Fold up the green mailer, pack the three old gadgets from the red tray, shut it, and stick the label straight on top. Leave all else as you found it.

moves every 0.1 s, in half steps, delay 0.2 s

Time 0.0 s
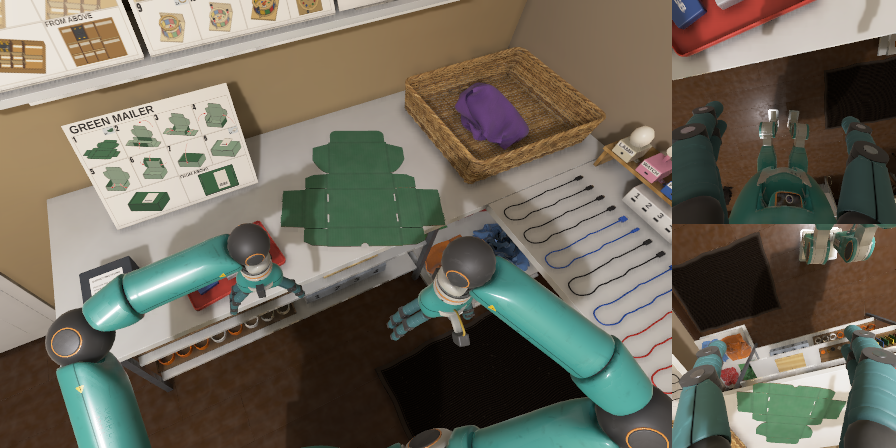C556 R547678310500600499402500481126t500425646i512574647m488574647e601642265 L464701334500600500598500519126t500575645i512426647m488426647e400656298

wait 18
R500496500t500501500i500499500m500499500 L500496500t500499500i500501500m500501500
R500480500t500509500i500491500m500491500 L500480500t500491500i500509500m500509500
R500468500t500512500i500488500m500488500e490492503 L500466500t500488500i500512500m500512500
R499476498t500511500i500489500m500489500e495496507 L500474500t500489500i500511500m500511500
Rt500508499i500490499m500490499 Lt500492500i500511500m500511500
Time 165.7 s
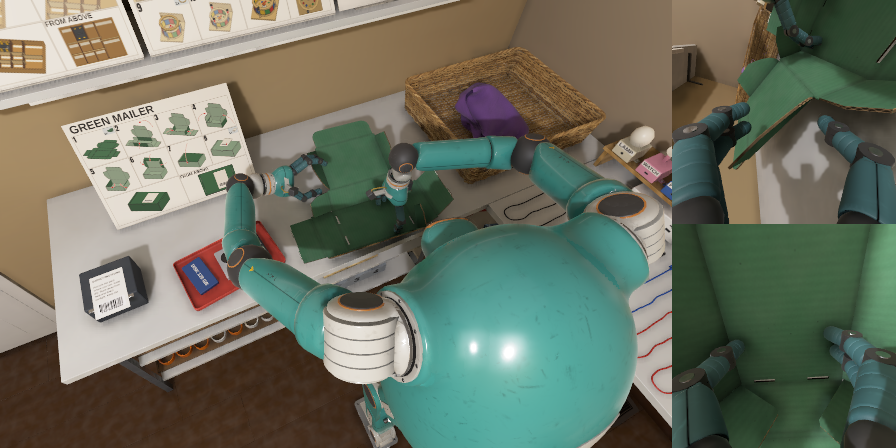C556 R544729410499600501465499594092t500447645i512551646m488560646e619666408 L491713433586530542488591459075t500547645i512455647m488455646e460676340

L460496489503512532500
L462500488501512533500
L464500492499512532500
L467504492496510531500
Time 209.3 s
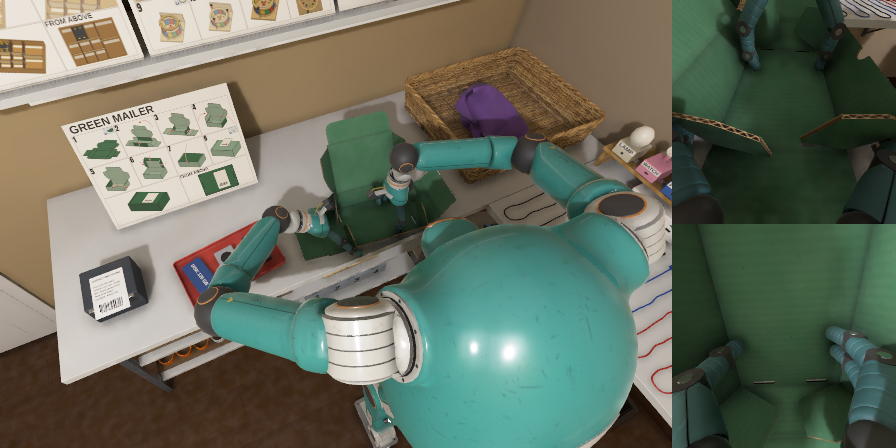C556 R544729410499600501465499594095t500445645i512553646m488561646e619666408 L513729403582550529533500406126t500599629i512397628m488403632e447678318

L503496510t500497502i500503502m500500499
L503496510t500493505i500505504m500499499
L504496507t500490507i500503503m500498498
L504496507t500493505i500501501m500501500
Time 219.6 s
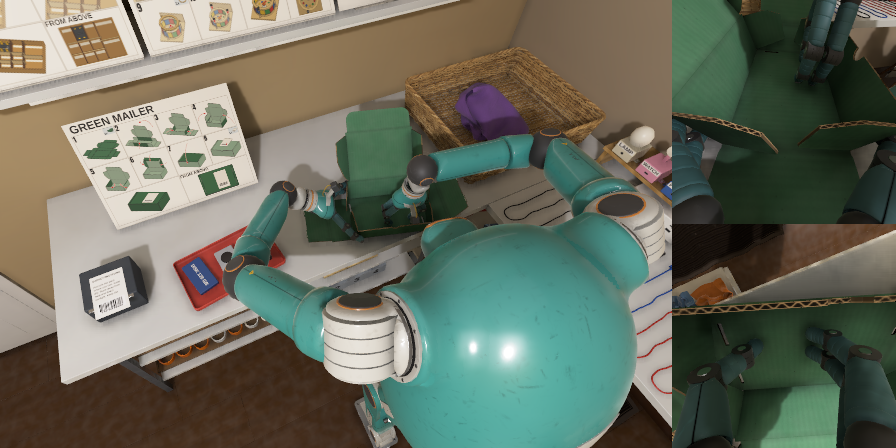C556 R551728407495599513401497485047t500468646i512532647m488532647e628663409 L519728413586549513516499401126t500598628i512402631m488413637e457678335

R507400501 Lt500497502i500503502m500502501
R524412503495500503500e531446508 Lt500497502i500504502m500502501
R558434508488500506500t500500499e575454497 Li500504503m500502502
R583454513483498511500e609464480 Lt500497503i500504503m500503502
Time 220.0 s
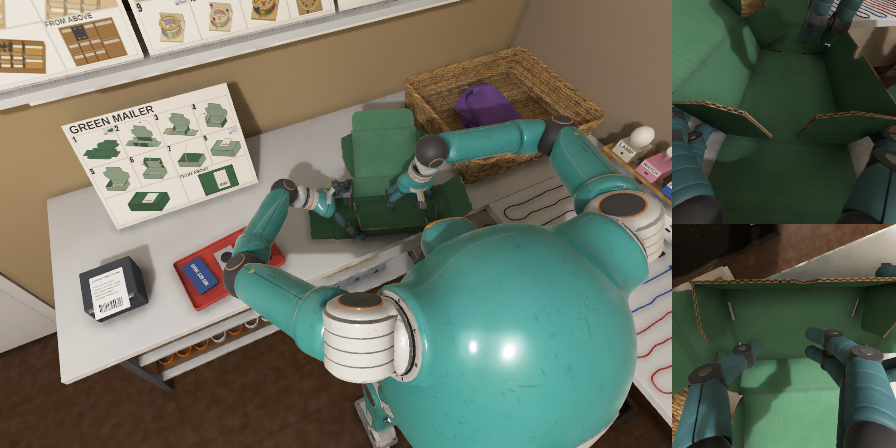C556 R552710407493599514401495485047t500468646i512531646m488532647e631654412 L520727414586550513515500401126t500596631i512403632m488415639e458678336

R595464514480498513500 Lt500496503i500505503m500504502
R597472513483498515500 Lt500495504i500505503m500504502
R599492514489498522500 Lt500494504i500506503m500505502
R605508515493500526500 Lt500493504i500506503m500505502
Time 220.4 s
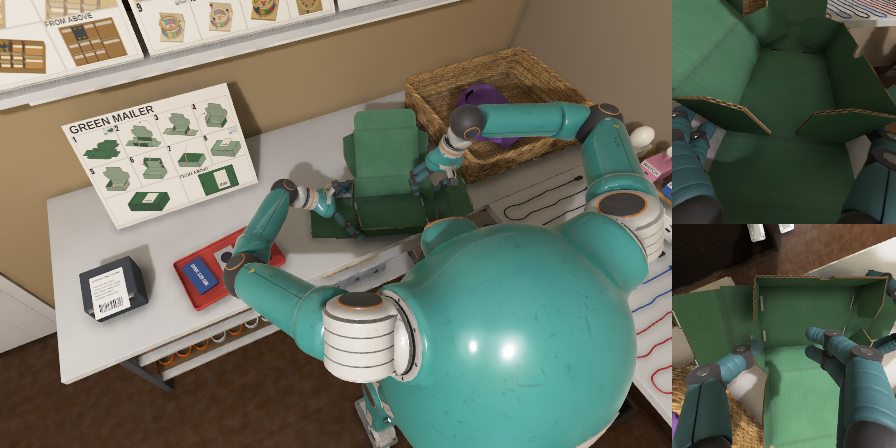C556 R568698410485599502402486485047t500468646i512531646m488532647e652644408 L520727414586550513515500401126t500593633i512406634m488417640e458678336

R605518515495500530500 Lt500491505i500508504m500507503
R601528513496498531500 Lt500492504i500507503m500506503
R597542513496498531500 Lt500489506i500511506m500508504
R576542512496500527500 Lt500490505i500510505m500509504
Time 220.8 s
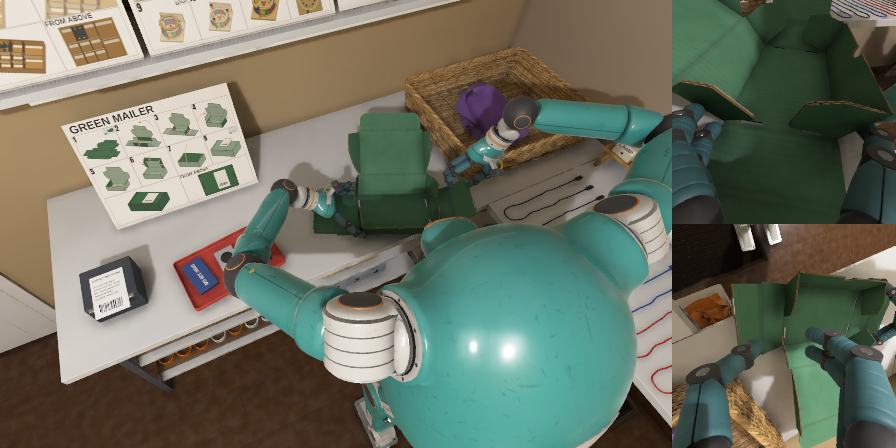C556 R589698412466594495407466486047t500468645i512531646m488532647e680637390 L520727414586550513515500401126t500585638i512413638m488423643e458678336

R540526508498500514500 Lt500492505i500508505m500507504
R511508503 Lt500495503i500506503m500500501
Lt500494503i500507504m500506501
Lt500496502i500505503m500505500
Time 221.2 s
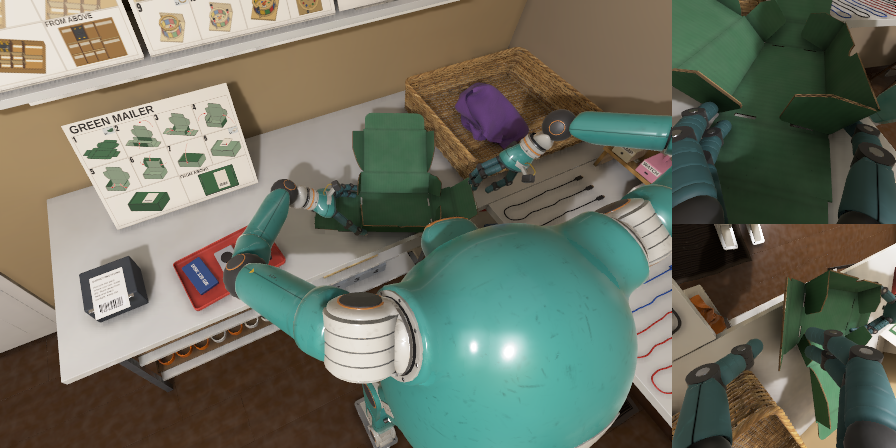C556 R605705415449586492415449488047t500468645i512531646m488531647e690629377 L520727414586550513515500401126t500575644i512423643m488432647e458678336

R499502498500500500500 Lt500496503i500505504m500507500
Lt500498502i500503502
R500502500 Lt500499501i500502501m500501500
hold
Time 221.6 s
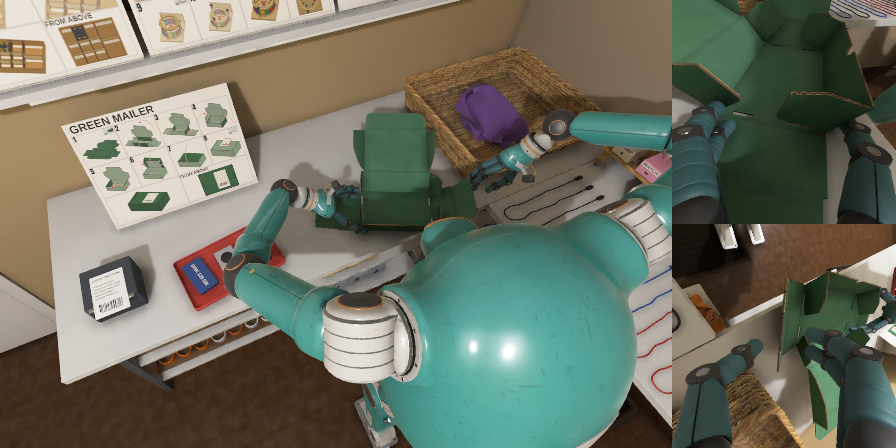C556 R604705415449586492415448487047t500468645i512531646m488531647e690629377 L520727414586550513515500401122t500571646i512428647m488437648e458678335

Rt500502500i500499500m500498500 Lt500500499i500500499m500499499
R494486497500506500500t500505500i500495500m500495500 L489496497t500501499i500499499
R482464491499514498500 L474488493
R472462485496524497500t500501500i500499500m500499500 L467480492t500510496i500496498m500488498
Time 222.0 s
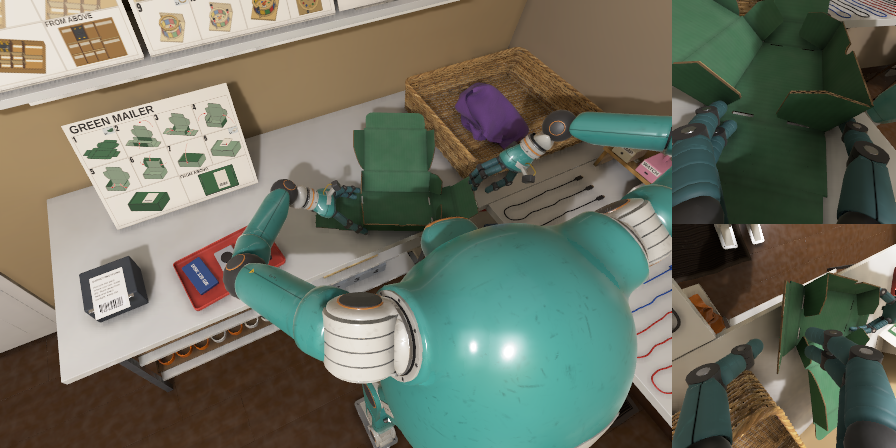C556 R604705415449586493415449488045t500469645i512531646m488531647e690629377 L520727414586550513515500401120t500571646i512430647m488438647e458678335

R470478482495530496500t500506499i500496500m500495499 L466480491t500507497i500492497m500484497
R468492483495534496500t500501500i500500501m500499500 L465472484497498508500t500508497i500490496m500484496
R467498483495534496500t500505499i500497500m500496499e492504515 L462458475495494521500t500505498e444448470
R465498480494536497500t500499500i500499500m500501500 L461448468494490528500t500504498m500496498e438430467
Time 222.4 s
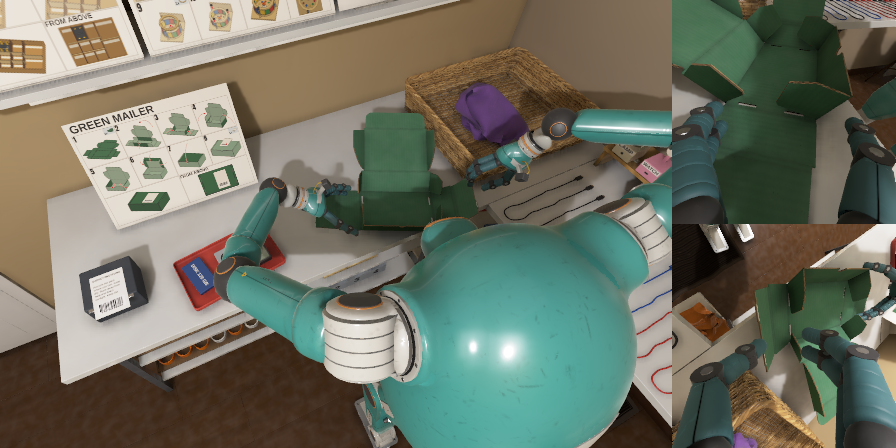C556 R599698412451587500413451505036t500474645i512527646m488526647e690625376 L512723411585551513515500401126t500578643i512424645m488425645e454676333

R464498478494536497500 L461448468494490528500e447428467
R464498478495536496500m500501500 L460446471494490528500e456426471
R463500481495536494500 L462448470493490526500
R464498483493536495500 L462448470494490528500
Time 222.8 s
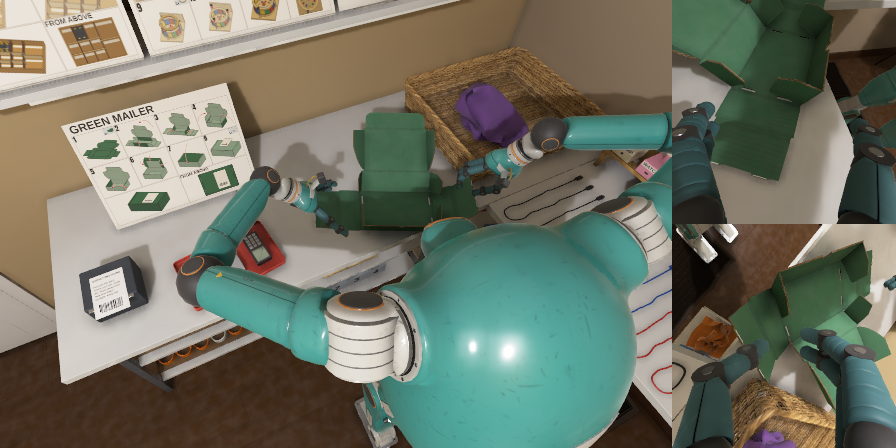C556 R591698407455589510416455530035t500474645i512526647m488526646e688628380 L504712405572567516523499403126t500583641i512419643m488419643e442662326

R466498482494536497500 L462450470492492529500t500499500
R468500483496526497500e465568532 L473464478494494519500
R476500488498516496500e466604517 L489486492
R486500491496516497500e466630500
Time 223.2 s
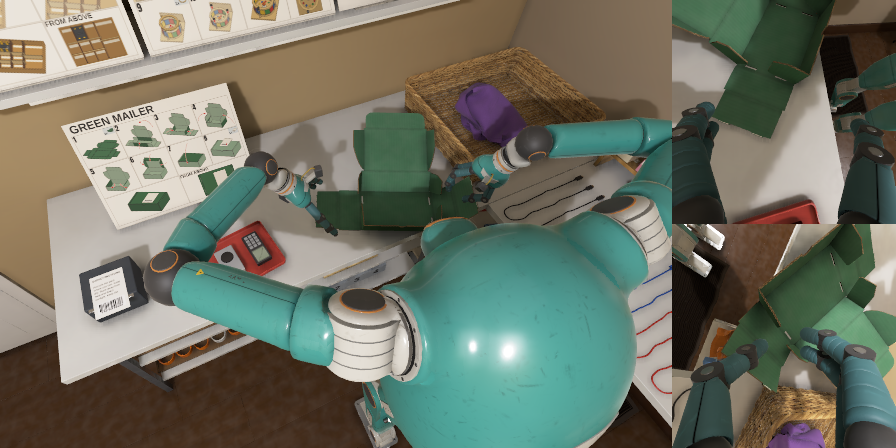C556 R584697403463591517425459552035t500474645i512526647m488526646e681637388 L495701398556581518530500405126t500583641i512419643m488419643e435647320

R486500494499514498500e446656487 L501500502
R487502493499514498500e418678473 L500500500
R491504491496520497500e391674460
R482506487495528494500e380628472
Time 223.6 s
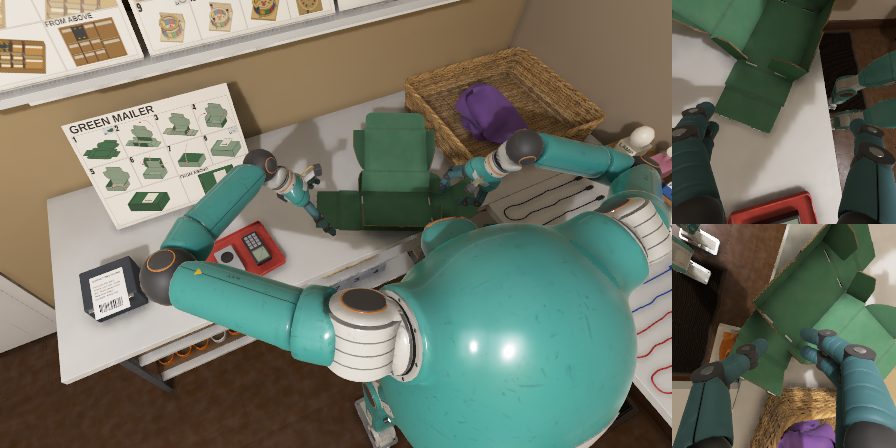C556 R579697402466592520431461561035t500474645i512526647m488526646e668675387 L495700398555582517530500405126t500582641i512419643m488419643e434645319

R468504483494532492500e411544515
R461502482496532493500e451478548
R465506480497534495500e467456558
R465508480495534496500e464452557
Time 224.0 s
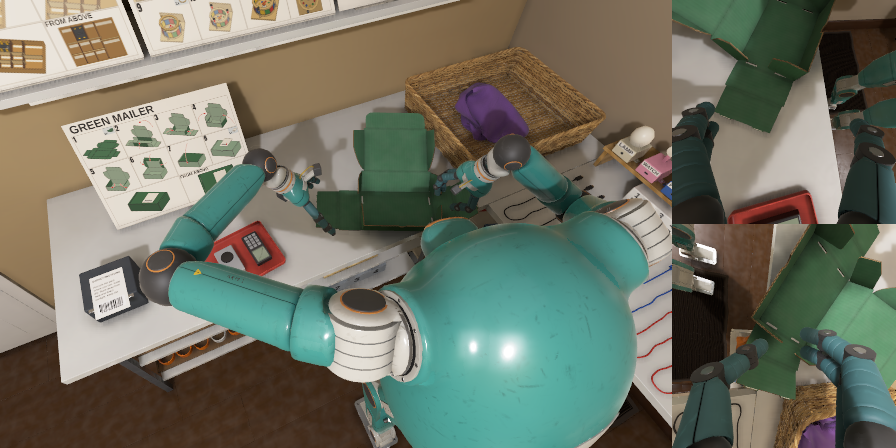C556 R574697399474594524445466576035t500474645i512526647m488526646e649688388 L494700398555582517530500405126t500582641i512419643m488419643e434645319

R463510481495534496500e456452554
R462510484495536496500e451454548
R464512483494536497500e447458541
R464512483494534497500e443462534
